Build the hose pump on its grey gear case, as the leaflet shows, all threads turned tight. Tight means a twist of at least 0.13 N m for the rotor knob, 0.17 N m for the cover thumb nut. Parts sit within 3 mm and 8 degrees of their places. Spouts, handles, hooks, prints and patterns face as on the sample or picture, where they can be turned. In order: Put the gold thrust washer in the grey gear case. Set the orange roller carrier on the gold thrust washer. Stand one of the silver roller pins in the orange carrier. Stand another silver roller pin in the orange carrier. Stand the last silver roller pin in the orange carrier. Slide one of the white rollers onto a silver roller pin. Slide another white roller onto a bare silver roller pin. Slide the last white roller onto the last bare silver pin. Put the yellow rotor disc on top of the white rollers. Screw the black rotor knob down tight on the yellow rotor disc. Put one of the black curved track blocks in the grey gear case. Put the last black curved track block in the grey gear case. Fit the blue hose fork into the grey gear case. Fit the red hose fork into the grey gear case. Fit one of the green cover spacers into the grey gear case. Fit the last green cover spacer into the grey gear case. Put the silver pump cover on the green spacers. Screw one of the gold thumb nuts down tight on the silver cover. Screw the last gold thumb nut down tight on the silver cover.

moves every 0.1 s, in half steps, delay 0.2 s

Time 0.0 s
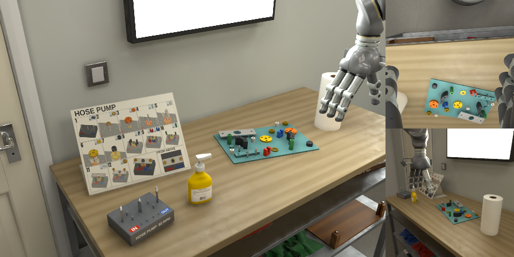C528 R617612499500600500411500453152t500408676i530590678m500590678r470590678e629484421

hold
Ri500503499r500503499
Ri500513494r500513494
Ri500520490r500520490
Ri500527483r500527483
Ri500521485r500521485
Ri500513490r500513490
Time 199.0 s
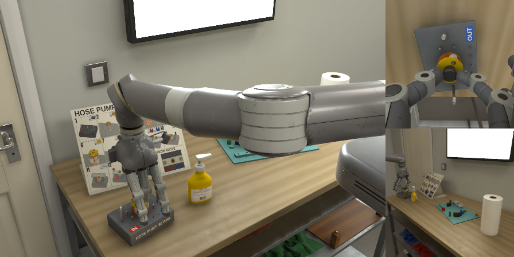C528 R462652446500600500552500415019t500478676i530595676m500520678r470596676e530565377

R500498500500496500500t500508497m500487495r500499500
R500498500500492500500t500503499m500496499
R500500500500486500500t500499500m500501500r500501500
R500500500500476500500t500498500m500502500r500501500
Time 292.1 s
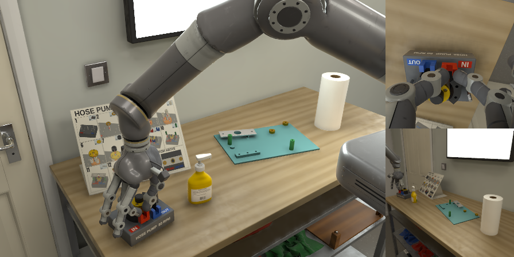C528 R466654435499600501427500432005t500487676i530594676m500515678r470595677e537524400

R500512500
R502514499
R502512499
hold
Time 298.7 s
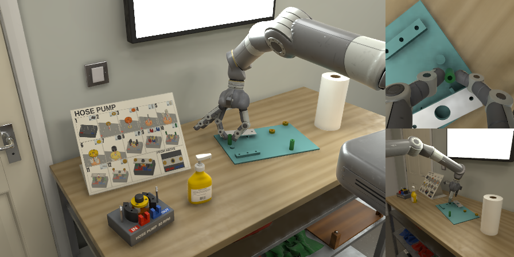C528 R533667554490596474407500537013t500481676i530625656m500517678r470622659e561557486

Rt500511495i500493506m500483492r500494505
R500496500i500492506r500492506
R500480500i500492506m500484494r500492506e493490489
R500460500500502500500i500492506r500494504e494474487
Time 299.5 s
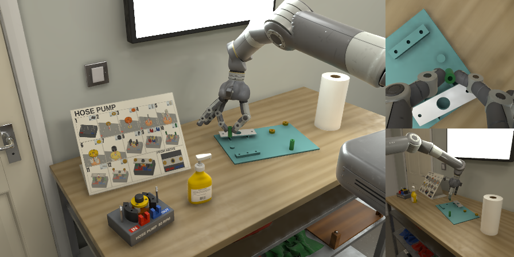C528 R532657554489596475408499538010t500482675i530609669m500515677r470605672e560551484

R493396483499506498500i500492504r500504497
R490400470498506499500
R484410450498506501500
R480422435498508501500i500496501e487428435
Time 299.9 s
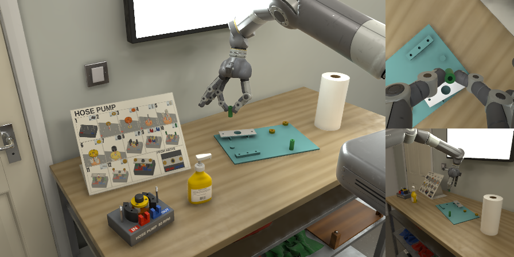C528 R531635552488596476410499543010t500482675i530599675m500515677r470604673e560537479

R476442418499508498500
R471464406499506498500
R467482401498506499500
R467492399498508499500
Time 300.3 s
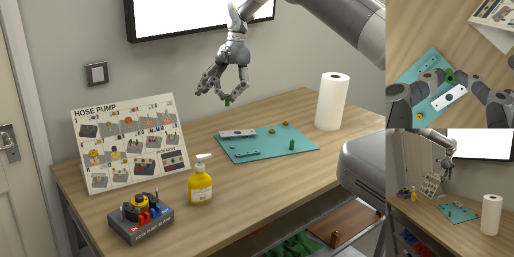C528 R526620536486596477412499548010t500482675i530594676m500515677r470602674e557520464

R463498400498508501500e487466423
R459500401498508501500
R455500402499508498500
R452500405499508498500
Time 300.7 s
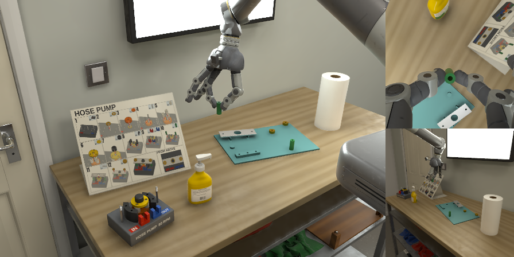C528 R518618515484596477416499554010t500482675i530594676m500515677r470602674e554510447

R446500409498506501500e492484434
R443500412498506501500e491490436
R439500413500508500500e493494438
R436500416500508500500e493498442
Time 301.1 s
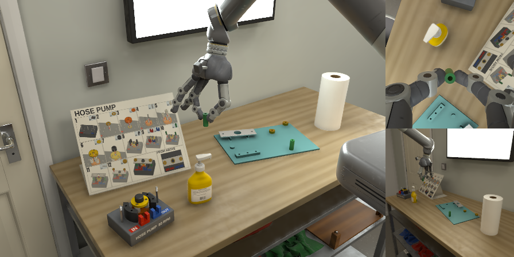C528 R506618494483596478419499558010t500482675i530594676m500515677r470602674e552505431

R432500419498506501500e490504447
R429506422498506501500e486510450
R430518424500508500500e483518451
R435530427501508502500e480524456
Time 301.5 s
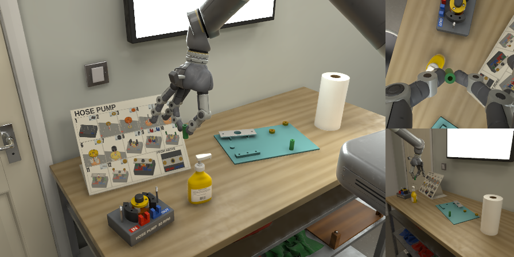C528 R491618476482596479422499563010t500482675i530594676m500515677r470602674e550504418

R443550437501506502500e474532464
R453566449501506502500e470540473
R468572465e471542483
R482570478501504502500
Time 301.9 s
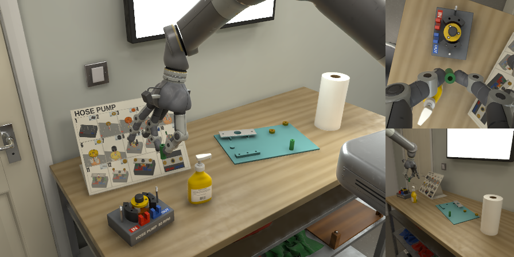C528 R477627461481596480426499567010t500482675i530594676m500515677r470602674e545510409

R492558492501504502500
R499544498
R500524500
R500506500500502500500
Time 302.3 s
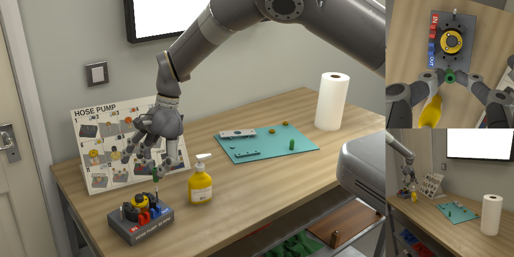C528 R473641457480596481428499569010t500482675i530594676m500515677r470602674e539519407

hold
hold
hold
R502504499503500503500
R503506497
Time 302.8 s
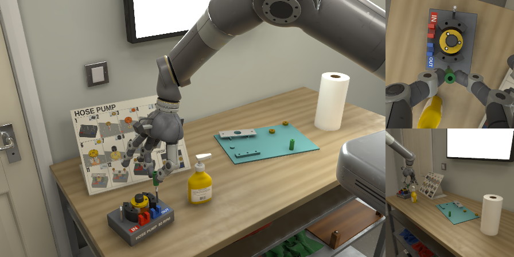C528 R473643457480596481428499570010t500482675i530594676m500515677r470602674e538520407

R503508497502500501500
R502510499
R500512500
R500510500
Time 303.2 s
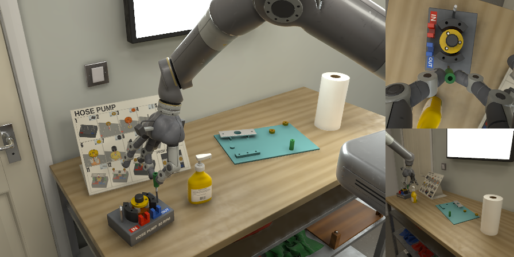C528 R473644457478596483428496570010t500482675i530594676m500515677r470602674e538520406

R500506500
hold
hold
R502512501
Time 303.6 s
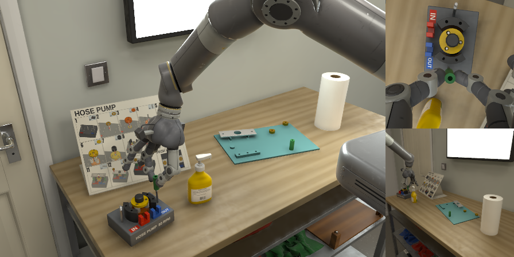C528 R473646457479596483428496570010t500482675i530594676m500515677r470602674e538521406

R501528502
R500534500e486522504
R500534500e488522501
R502530499e490520503
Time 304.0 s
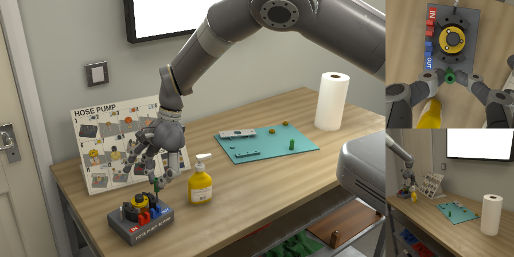C528 R474648457479596483428496570010t500482675i530594676m500515677r470602674e537523407

R502526499e493514504
R501520502501500502500e493512504
R500514500
R502506499
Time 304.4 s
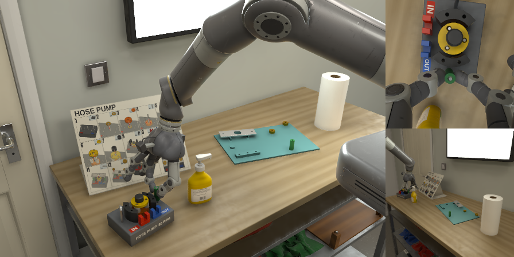C528 R473656457479596483428497570010t500482675i530594676m500515677r470602674e534527408

hold
R500500500
hold
Rt500507497m500488495r500505497
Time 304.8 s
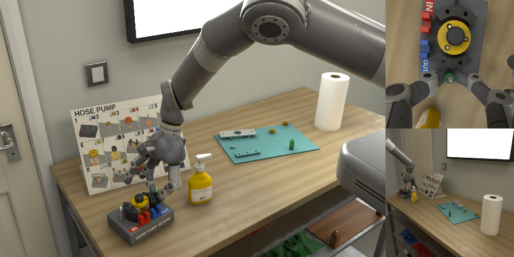C528 R473658457478596483428496570010t500482675i530594676m500515677r470602674e534528408

R500498500t500502499m500496498r500502499
R500496500t500499500m500501500r500501500
Rt500498500m500502500r500499500
R500496500t500497500m500503500
R501476502t500496500m500504500r500497502
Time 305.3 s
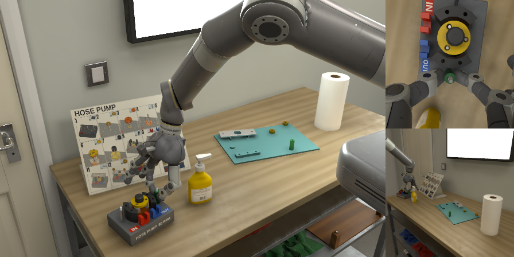C528 R473658457478596483428496570012t500481675i530594676m500517677r470603674e534528408

R502452501t500495500i500513493m500505500r500510494
R510426506i500517491r500515490
R518412512t500497500i500522487m500503500r500515489e532448495
R532412527498500499500i500514491r500508494e534448501
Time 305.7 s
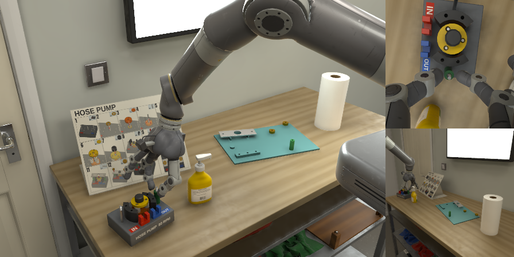C528 R473653457478596483428496570021t500477675i530597675m500521678r470603673e536524407

R550422538i500510493r500505496
R564440553499500498500i500508494r500505496
R576458560t500499501i500506495r500505496
R581476563i500504497r500505496e524472537
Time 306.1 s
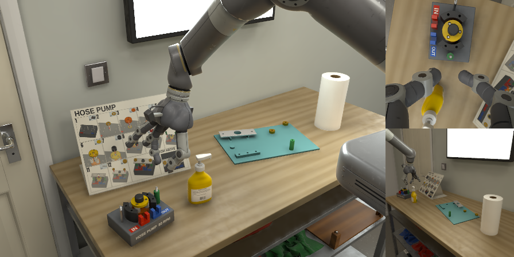C528 R480634462478596483429496570026t500475675i530618662m500524678r470615665e543512408

R582488565499502498500r500505496e519480538
R582496567r500505495e516486543
R584498566r500505496e515488548
R584500566498500499500r500505496e513492548
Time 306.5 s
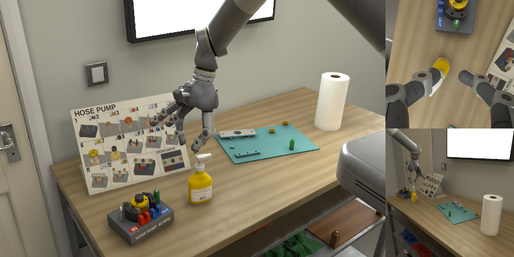C528 R498628475478596483429496570027t500474676i530625657m500524678r470620661e550504415

R584500566
R582500567499502498500r500503497
R582500565r500501499
R584500564499502498500e511502549
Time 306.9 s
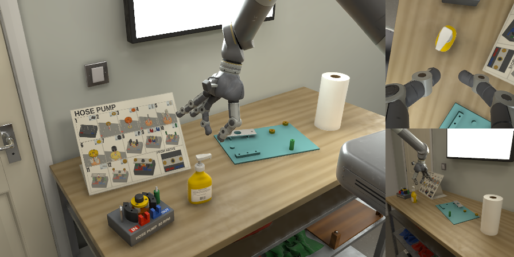C528 R517628489478596482429497571027t500473676i530625657m500524678r470624658e554502426

R584500566e509506549
R582500567
R582500567
R584500564499502498500
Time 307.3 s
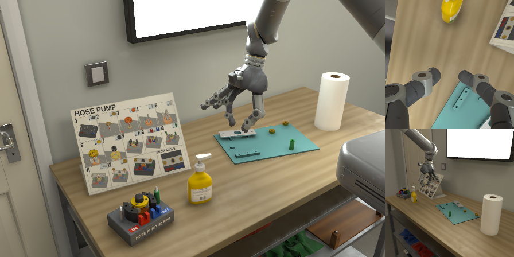C528 R536628503479596482430498572027t500473676i530625657m500524678r470625657e557502437

R584500564e517514555
R582500565e517518555
R582502565e522518558
R582508567499502498500e525522562
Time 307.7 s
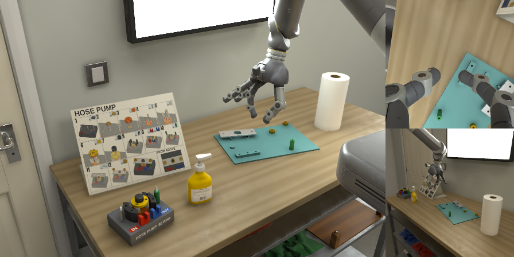C528 R554628518479596482431499572027t500473676i530625657m500524678r470625657e562504450

R582518565e524528566
R577532562e522536567
R573546555e522544567
R560566546e517554564
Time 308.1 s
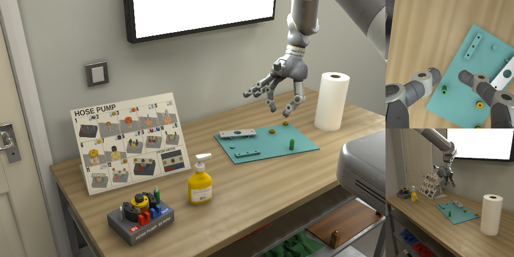C528 R573630532480596481431500573027t500473676i530625657m500524678r470625657e568509464

R545578536502502499500e511558557
R529580523e506554546
R516572512e501546533
R508558506
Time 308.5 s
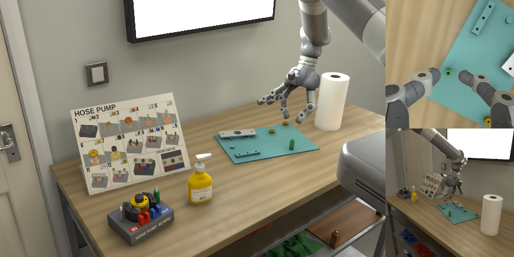C528 R587643542480596481431500573027t500474676i530625657m500524678r470625657e573521479

R502544501
R500524500
hold
hold
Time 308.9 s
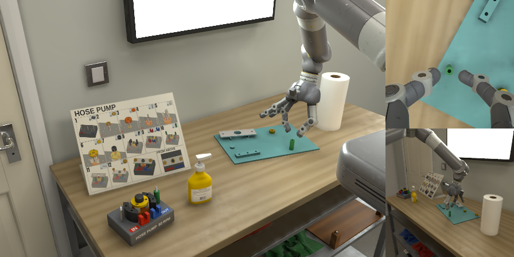C528 R589657544480596481432500573027t500474676i530625657m500524678r470625657e573529485

hold
R500514500
R500528500
R500534500
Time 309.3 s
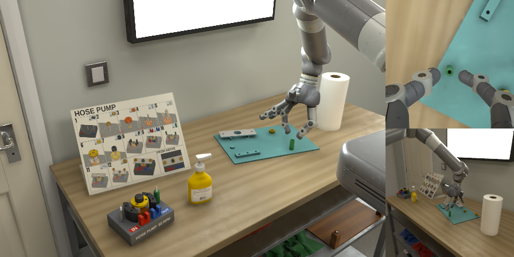C528 R589658544480596482432500573027t500474676i530625657m500524678r470625657e573530485

R500532500
R500526500
R500520500
R499512498
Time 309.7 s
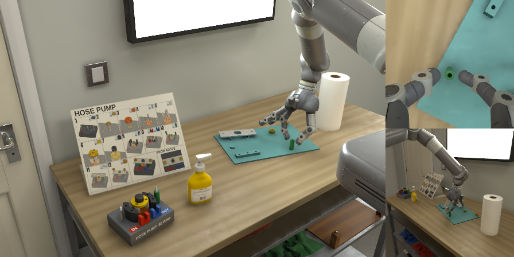C528 R589664544480596481432500573027t500474676i530625657m500524678r470625657e573534487

hold
hold
hold
Rt500506500m500496501
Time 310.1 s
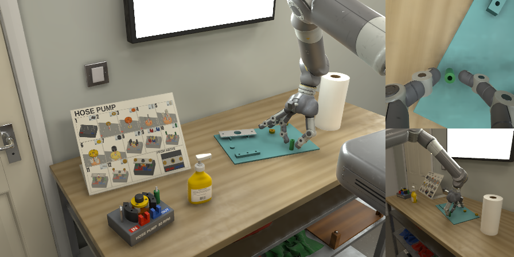C528 R589667544480596482432500573027t500474676i530625657m500524678r470625657e573536488

hold
Rt500506499m500495500
Rt500506500m500494500
Rt500506500m500494500
Rt500505500m500495500
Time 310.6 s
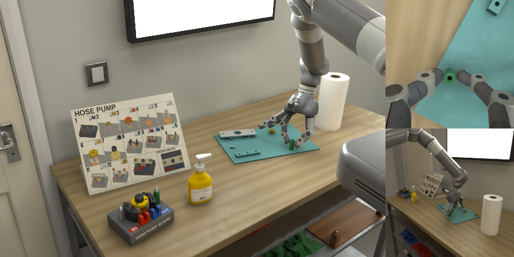C528 R589667544480596482432500573018t500479676i530625657m500520678r470625657e573535488

Rt500502499m500496498r500499501
Rt500506497i500497503m500489495r500495504
Rt500510495i500493506m500483492r500493506
Rt500511495i500491508m500482492r500493506
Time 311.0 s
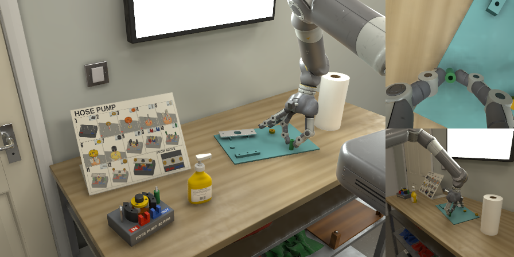C528 R589667544480596482432500573012t500482676i530625657m500517679r470625657e573535488

R500488500i500492506r500492506e495498495
R500468500i500492506r500492506
R500446500i500494505r500492506
R500426500r500492505
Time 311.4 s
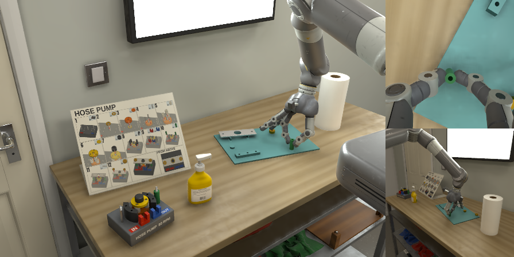C528 R589666544480596482432500573010t500483675i530616665m500516678r470617664e573535488

R498408499i500499500r500492505e502446470
R495398495498502501500i500498501r500493504e503442464
R487394489i500495503r500493504e503438456
R476396480i500494503
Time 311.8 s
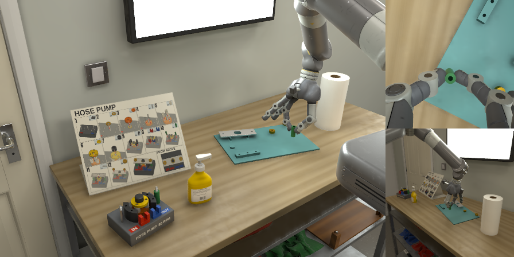C528 R589651544480596482432499573010t500483675i530608670m500516678r470606671e573525482

R460406467
R444420455i500496502r500497501
R431440444i500495502e480454427
R421460437e474464426
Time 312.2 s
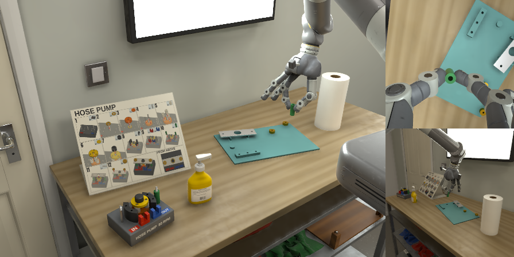C528 R583628539479596482433499574010t500483675i530602673m500516678r470600674e573510471

R418478433i500496502r500497501e475472430
R415490432i500497501e478478433
R415496430500502500500e478482435
R413500430e479484437
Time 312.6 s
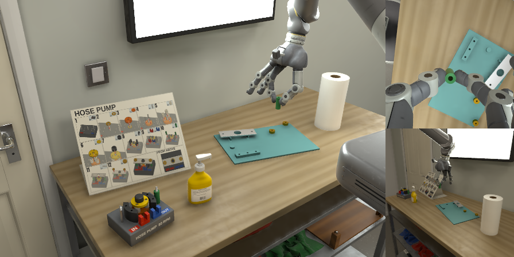C528 R566618526479596482433499574010t500483675i530597675m500516678r470597675e568502454

R413500430e482488441
R415500430498500501500e484492442
R415500430e484494442
R415500430e485496444
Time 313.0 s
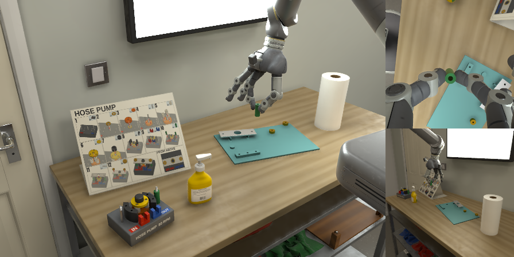C528 R547618511480596483433499574009t500483675i530594676m500516678r470595676e563498440

R415498430e487498445
R415498432e488500447
R415500432e486504448
R415500430501502502500e486506450
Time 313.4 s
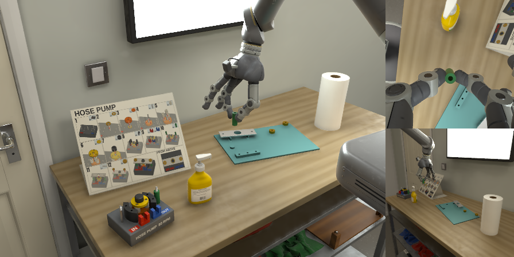C528 R528618496479596482433500575009t500483675i530594676m500516678r470595676e559497427

R415500430e486508450
R417500431e483512453
R415500432
R415500430
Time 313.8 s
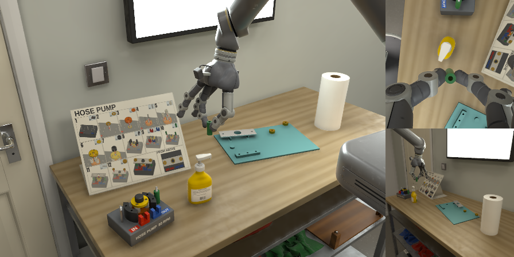C528 R508618481479596483434499575009t500483675i530594676m500516678r470595676e556499416

R415500430
R415500430e480526458
R415500432e478530456
R415502432501502502500
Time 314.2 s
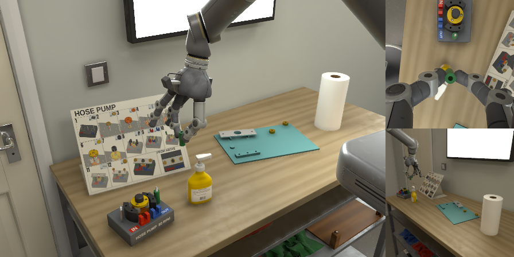C528 R489618466479596483434499575009t500483675i530594676m500516678r470595676e552502407

R417510431
R417522431
R423538436e467552472
R431556444e464560474
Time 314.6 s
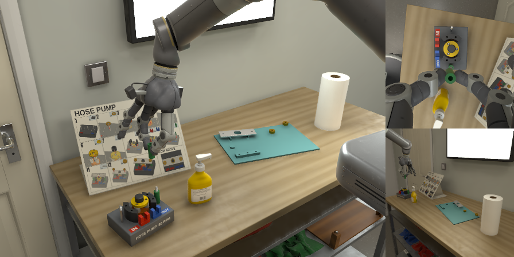C528 R470619451479596483435499576009t500483675i530594676m500516678r470595676e546509399

R447568458
R466574474
R484568488
R495556495501502502500
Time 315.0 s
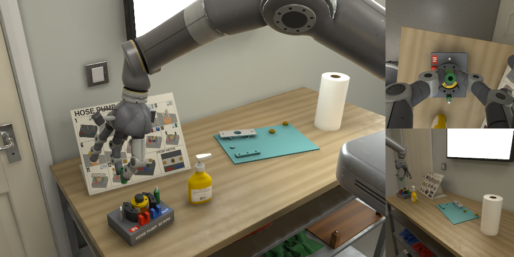C528 R454630439479596483435499576009t500483675i530594676m500516678r470595676e539522394

R498536501
R501514502
hold
hold
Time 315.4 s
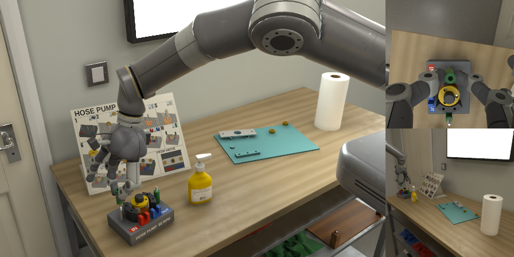C528 R452643437479596483435499576009t500483675i530594676m500516678r470595676e535529394

hold
R500502500
R502504499502500501500
R504508499503500503500
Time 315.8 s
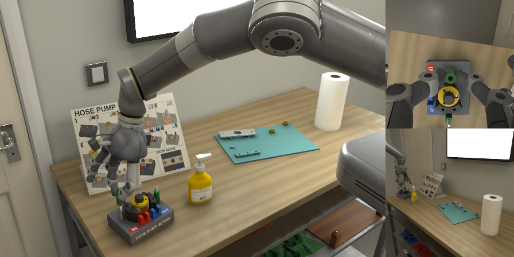C528 R452643437478596483435498576009t500483675i530594676m500516678r470595676e535529394

R502510499
R500510500
R501512502e497510495
R502508499
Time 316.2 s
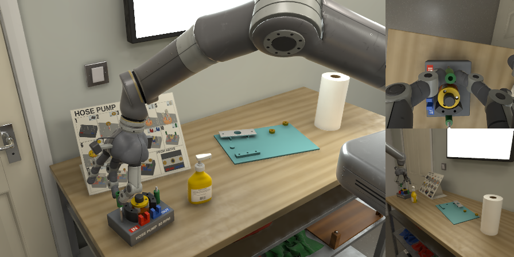C528 R452645436477596485435497576009t500483675i530594676m500516678r470595676e535529393

hold
hold
R501500502
hold
